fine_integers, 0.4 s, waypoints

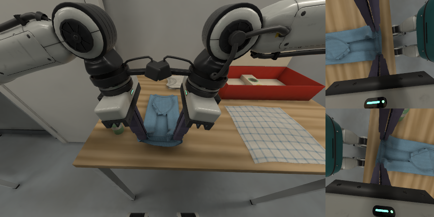R 339 -46 886, 0 17 -98, 100 -3 0, 3. L 342 63 886, 0 -16 -99, -100 2 0, 4. Base. Head 0 43. Camera 153 0 1167, 73 0 -68, 0 -100 0
33928,-4635,88598,-21601,-20991,-1886,334,34158,6302,88621,21130,-21609,1733,369,0,0,0,-8,7493

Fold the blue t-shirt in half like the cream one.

34059,-4634,88685,-21632,-20982,-1904,26,34243,6300,88736,21125,-21616,1736,65,-4,1,0,-6,7491
